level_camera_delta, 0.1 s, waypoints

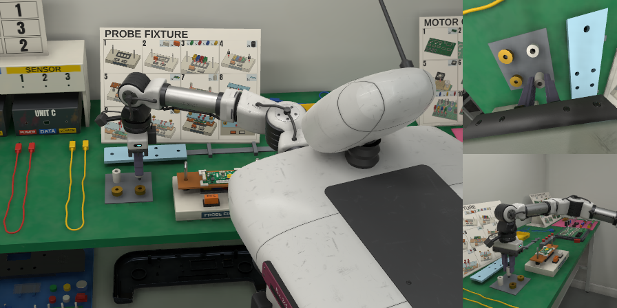R -191 1161 1503, 0 100 0, -12 0 99, 19. Camera 1205, 2 60 80, 100 -3 0

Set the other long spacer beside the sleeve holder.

R500504500500499500495
